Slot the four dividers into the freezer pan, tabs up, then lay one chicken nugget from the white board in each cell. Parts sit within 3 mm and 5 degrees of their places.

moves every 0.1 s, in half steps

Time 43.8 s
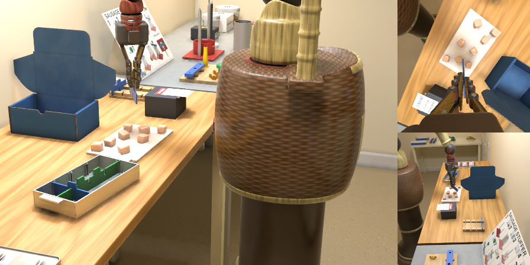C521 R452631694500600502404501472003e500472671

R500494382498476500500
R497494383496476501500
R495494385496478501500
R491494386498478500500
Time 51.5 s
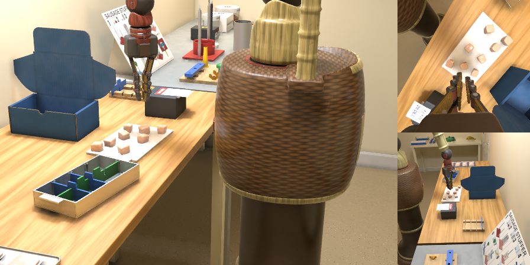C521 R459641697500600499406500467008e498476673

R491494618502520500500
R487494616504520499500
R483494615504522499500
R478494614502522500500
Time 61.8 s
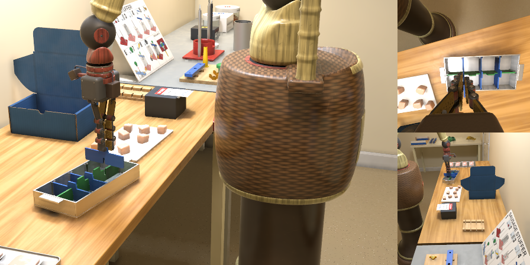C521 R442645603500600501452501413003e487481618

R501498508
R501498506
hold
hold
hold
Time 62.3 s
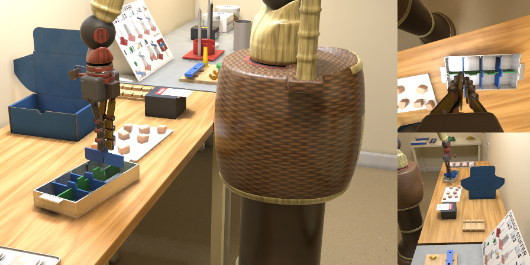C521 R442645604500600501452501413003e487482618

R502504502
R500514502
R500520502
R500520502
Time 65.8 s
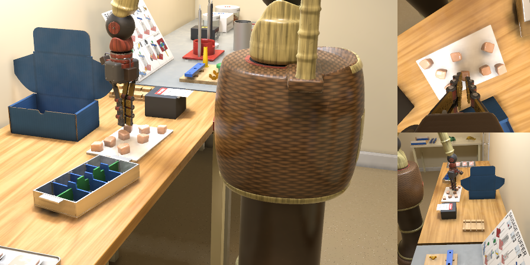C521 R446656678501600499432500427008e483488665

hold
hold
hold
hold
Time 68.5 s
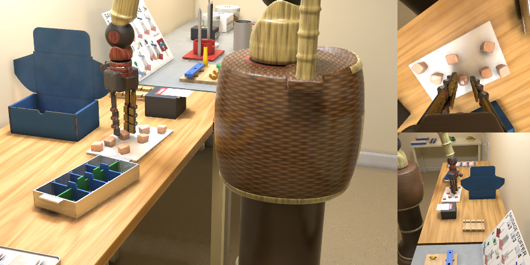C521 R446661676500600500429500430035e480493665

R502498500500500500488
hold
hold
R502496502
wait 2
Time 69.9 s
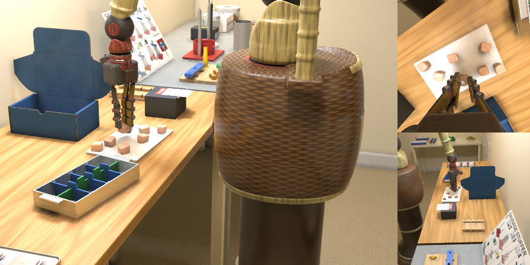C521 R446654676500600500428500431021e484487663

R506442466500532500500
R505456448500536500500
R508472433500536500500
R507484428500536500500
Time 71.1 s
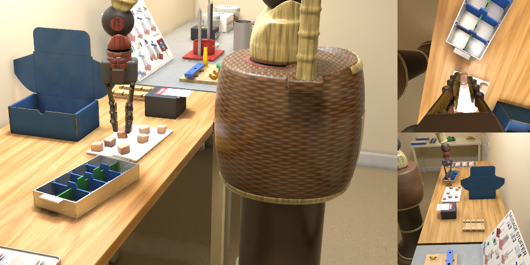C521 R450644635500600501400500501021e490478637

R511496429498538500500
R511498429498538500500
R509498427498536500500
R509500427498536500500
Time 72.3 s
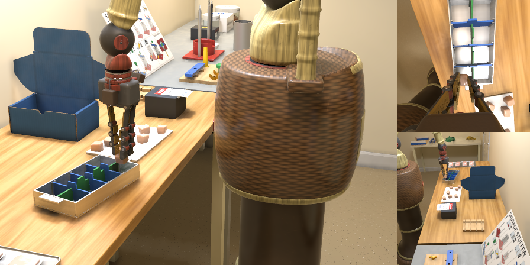C521 R452650607500600500413500549021e489482619

hold
hold
hold
R501496504
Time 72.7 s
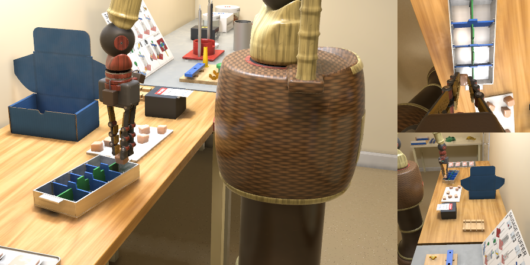C521 R452650607500600500413500549021e489482619

hold
R503496504500502500500
hold
R502496502500500500500
hold
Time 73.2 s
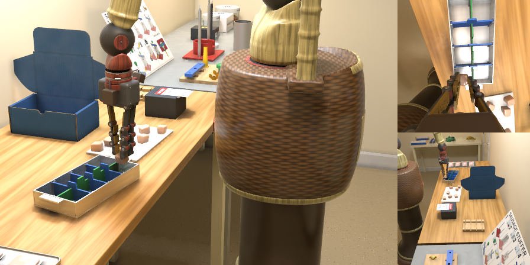C521 R452649607500600501413500549021e489482619

hold
hold
hold
hold
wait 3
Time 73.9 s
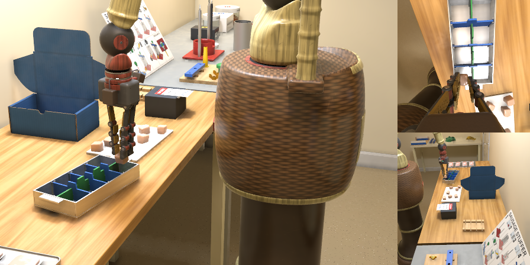C521 R452649607500600501413500549021e489482619

hold
R502514500500498500500
R502530500500496500500
R502538500
R498534500
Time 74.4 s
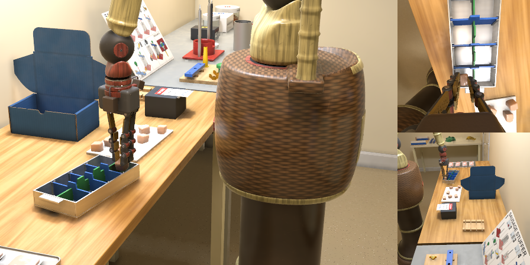C521 R452655607500600501412500548021e486486617

R500532502
R504530501
R504516501
hold
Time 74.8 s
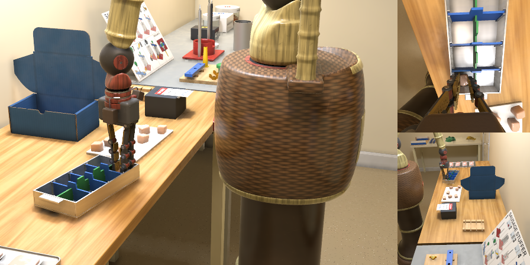C521 R452661607500600501412500548021e482492616

Re486502499
hold
hold
hold
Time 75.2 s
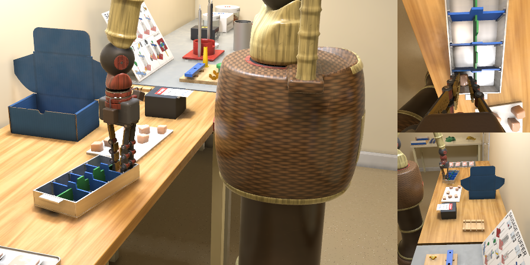C521 R452661607500600501412500548021e482491616

hold
R502496502500500500510
hold
hold
hold
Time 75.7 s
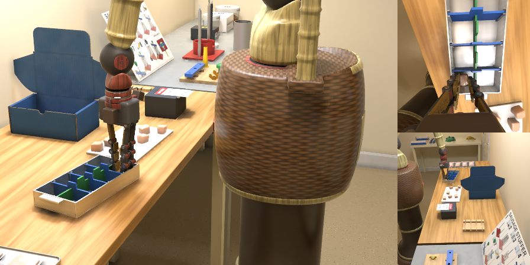C521 R452661607500600501412500548021e482491616

hold
hold
hold
hold
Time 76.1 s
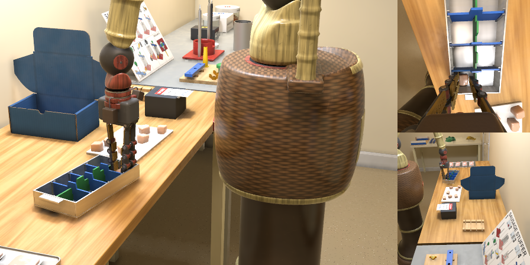C521 R452661607500600501412500548030e482491616

R502482502
R502454502
R506438519500498500500
R516444554500494500500
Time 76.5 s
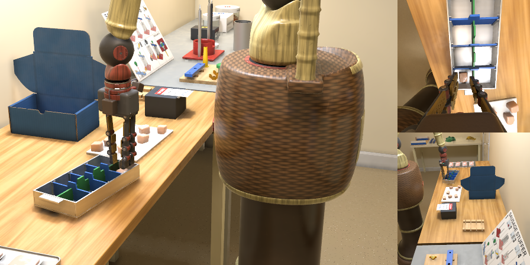C521 R452654607500600501412500547031e486485618

R524466587500492500500
R527484603500490500500
R528496609500490500500
R529498611500490500500
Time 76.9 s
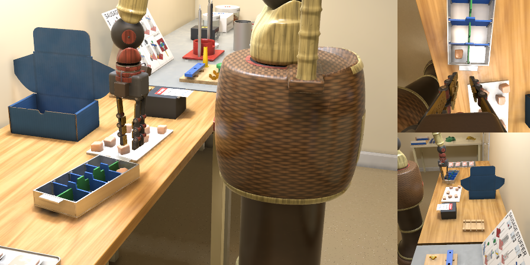C521 R457650627500600500409500541031e488480631

R531498610502490500500
R530498608502490500500
R530500608502490500500
R531500610502490500500
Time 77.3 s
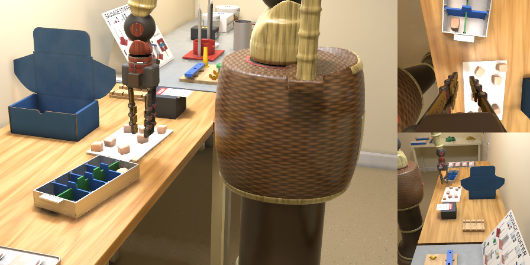C521 R463650648500600500406500535031e490479647

R531500612502490500500
R531498612502490500500
R531498610502490500500
R531500610502490500500
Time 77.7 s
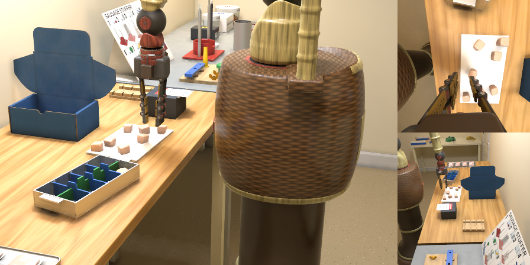C521 R469650671500600499404500528031e493479663

R528506605502490500500
R523516593502490500500
R516522566
R510526531
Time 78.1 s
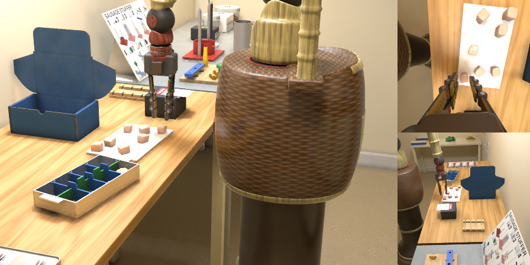C521 R474653689500600499402500522031e496482677

R503520508
R502510498
R500500498502498500500
hold
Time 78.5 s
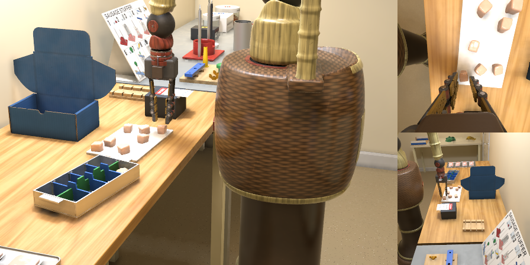C521 R474656690500600500402500522031e494485678

hold
R502498500
hold
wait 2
R503498495
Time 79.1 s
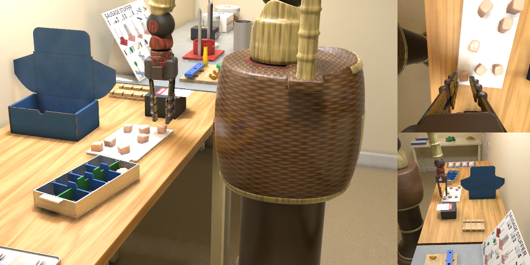C521 R474656690500600500402500521031e494485678

hold
hold
hold
R502506498500500500504
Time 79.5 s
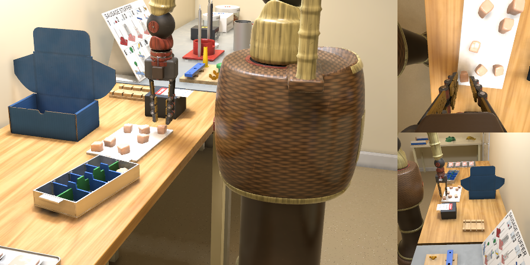C521 R474656690500600500402500521031e494485678

R501514496
R503520495
R502518498
R502510500
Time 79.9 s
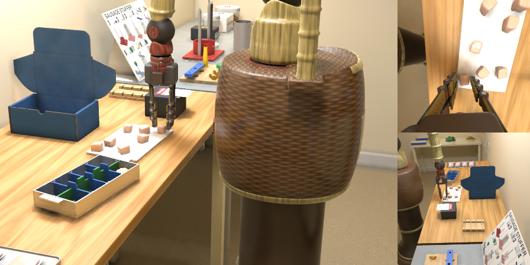C521 R474661689501600500402501521035e492488679

hold
hold
hold
R502498498500502502488
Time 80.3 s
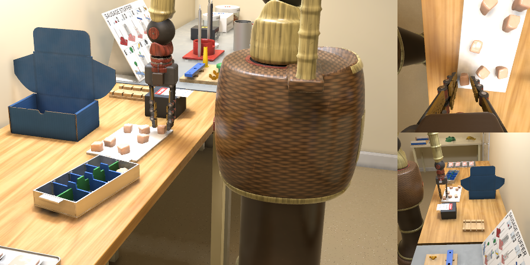C521 R474661689500600500402500521035e491489679

hold
R502498500500500500500
R502496500
hold
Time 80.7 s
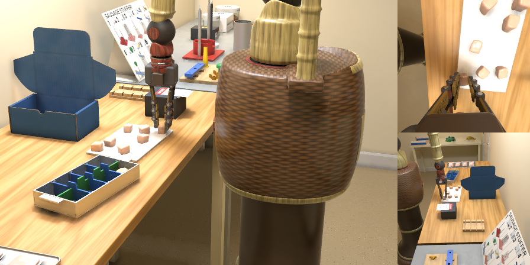C521 R474661689500600500402500522023e491489679

hold
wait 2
R502482500
R502456500
R496434489500502500500
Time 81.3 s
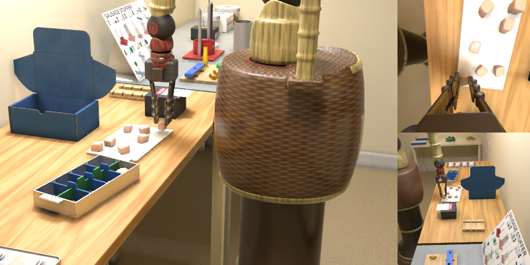C521 R474656689500600500402500522023e493485678

R488424466500506500500
R477436439500508500500
R462458417500510500500
R457482402500512500500
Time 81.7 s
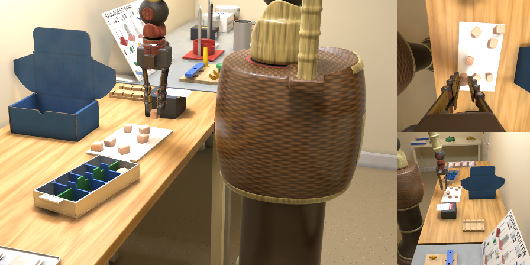C521 R468645677500600501404500528023e497475666

R454494397498512500500
R454498397498510500500
R454498397498510500500
R454498397498510500500
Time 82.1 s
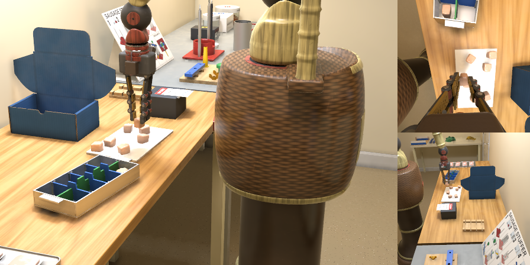C521 R458644656500600502406500535023e492476652

R457498398498512500500
R457498398498512500500
R455498399496510501500
R455500399496510501500
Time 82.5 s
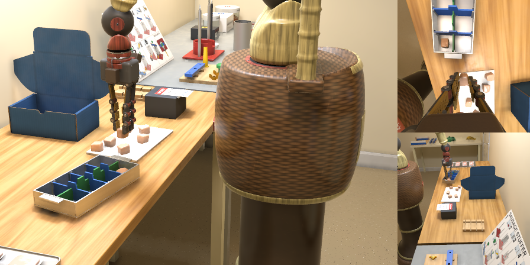C521 R449644635501600501409500542023e488477638

R455502399498510500500
R458504404498510502500
R464510413498510502500
R474518438496508501500
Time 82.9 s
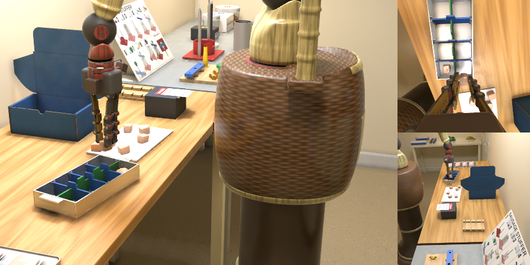C521 R440646616500600502413499549023e485481626

R486522470
R497520496
R503510504
hold
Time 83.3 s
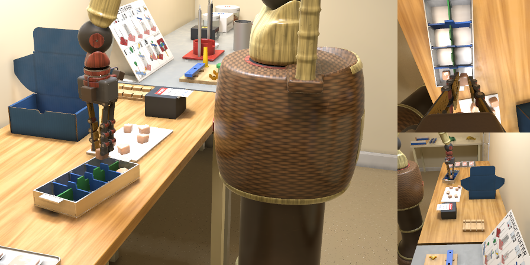C521 R439650614501600500413500549023e482485624

hold
hold
R502498502
hold
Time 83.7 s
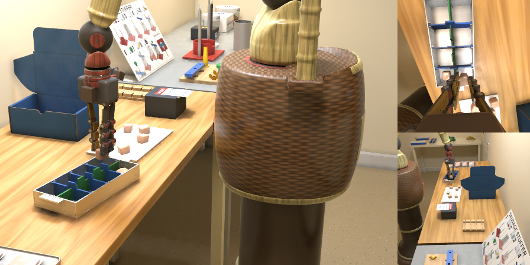C521 R439650614500600500413500549023e482485624

hold
hold
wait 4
R500512502
R500528502
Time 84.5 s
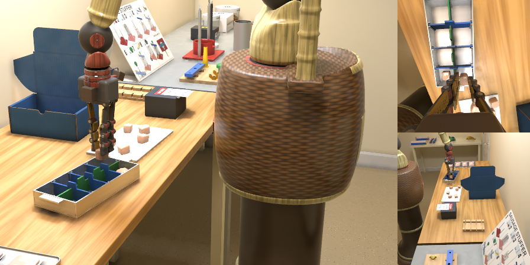C521 R439651614500600500413500549023e481486624

R502538502
R502536502
R502532502
R502526502500502502500
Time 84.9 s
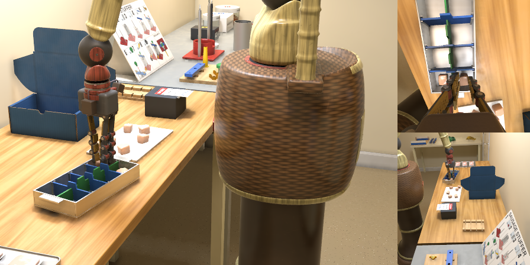C521 R439659614501600500413500549023e477492623

R502514502
hold
hold
hold
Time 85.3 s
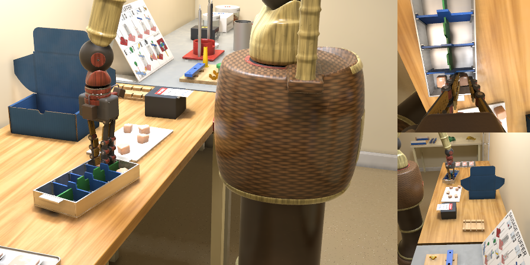C521 R439661614500600500414500550023e476494622

hold
hold
R503496504
hold
R503496504
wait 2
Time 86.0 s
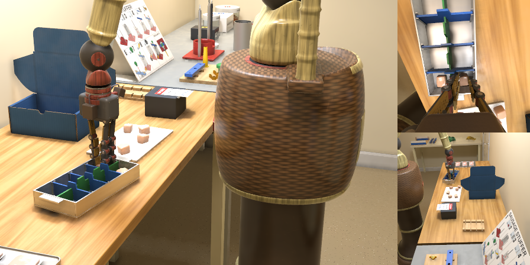C521 R439661614500600500414500550023e476494623

hold
hold
R502496502500500500508
hold
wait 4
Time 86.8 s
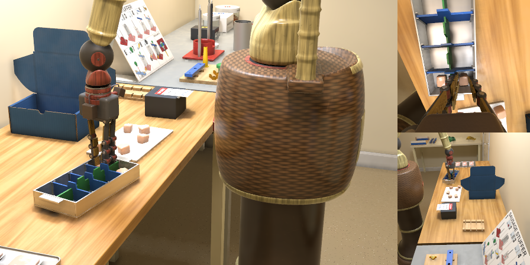C521 R439661614500600501413500550030e476494622

hold
hold
R502482502
R502452502
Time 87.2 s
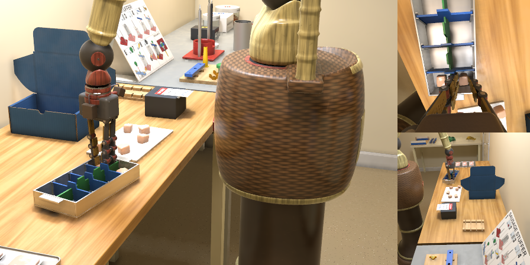C521 R439660614500600501414500550030e476493623

R510436519
R521444549
R535468579500502498500
R538486595
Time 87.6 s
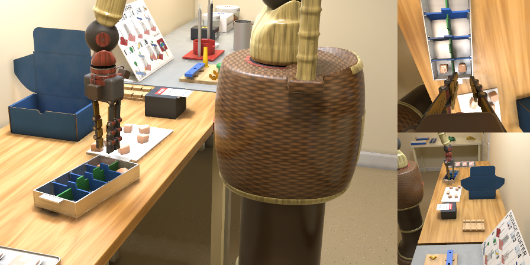C521 R442650623500600500414500551031e482484629

R539496599500502500500
R541498598502502500500
R541498598502502500500
R543498600502502500500
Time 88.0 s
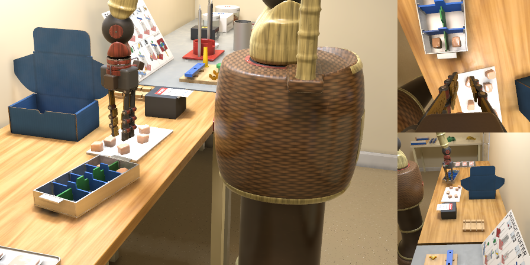C521 R450650643500600500414500552031e485481642

R541500600502504500500
R541500600
R538508595502502500500
R534516583
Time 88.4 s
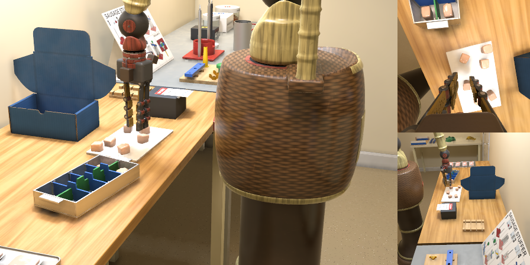C521 R458651662500600500415500553031e488481656

R527524558502502500500
R513526528
R503520506
R500508498
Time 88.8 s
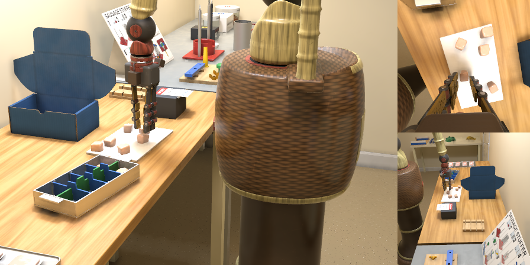C521 R461656670500600500416500554031e486485662

R502500498
hold
R502498502
hold
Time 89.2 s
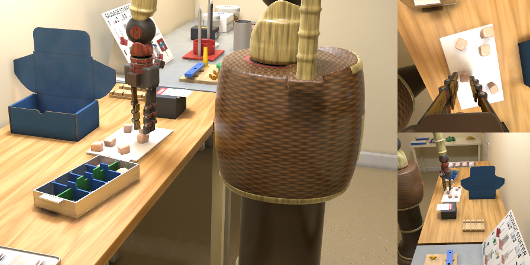C521 R461656670500600501416500554031e486485662

hold
hold
R500504502500504500504
R500512502500506500500
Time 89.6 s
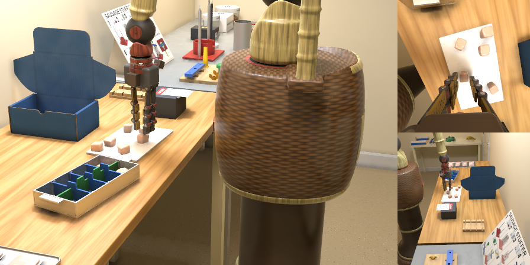C521 R461657670500600501416500555031e486486662

R500520502500506500500
R502522502
hold
R502502500
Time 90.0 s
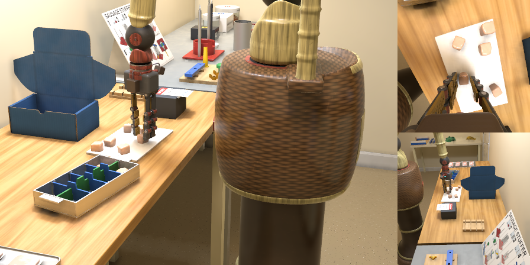C521 R461661670500600501418500557035e483489663

hold
hold
hold
hold
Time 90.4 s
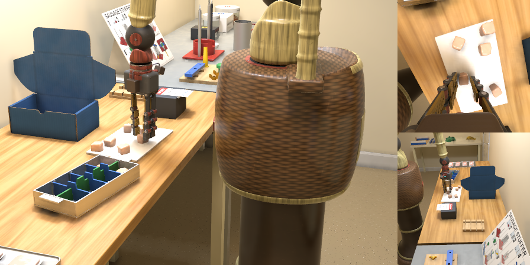C521 R461661670500600501418500557035e483489663

R502498502498500500488
hold
R502498502500500500500
hold
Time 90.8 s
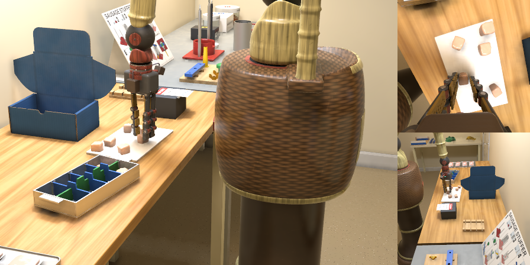C521 R461661670500600500418500557029e483489663

hold
hold
R502482500500500500497
R502456500
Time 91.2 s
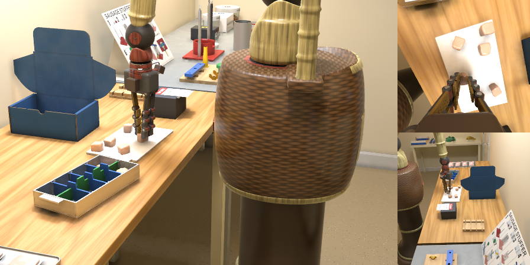C521 R461659670500600500418500557021e483489663

R500432490
R498424470500498500500
R491434443500496500500
R485456417
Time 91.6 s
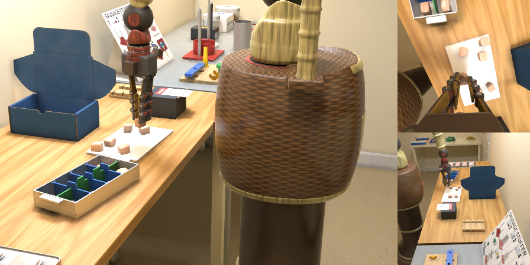C521 R459646662500600501417499556021e491477656

R482478402500498500500
R479492396498496500500
R480498394498496498500
R481500396
